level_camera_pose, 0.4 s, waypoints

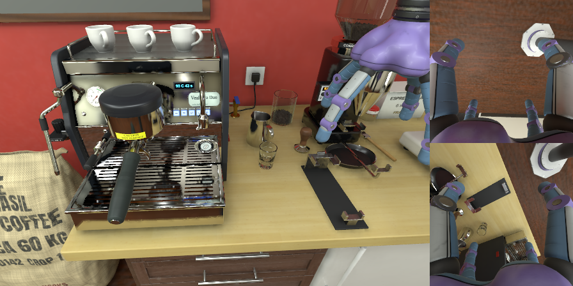R 300 226 390, 0 100 0, -93 0 -36, 195, tips 0 -110 179, 109 0 179, 0 109 179, -109 0 179. L -270 211 -405, 0 100 0, 63 0 78, 195, tips 0 110 179, 110 0 179, 0 -110 179, -110 0 179. Camera 1410, 0 57 82, 100 0 0
R575557347500600500407500464195t500500500i500500500m500500500r500500500 L433553149500600500563500578195t500500500i500500500m500500500r500500500

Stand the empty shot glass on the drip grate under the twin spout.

R572558351493600499408493462176t500512500i488500500m500488500r512500500
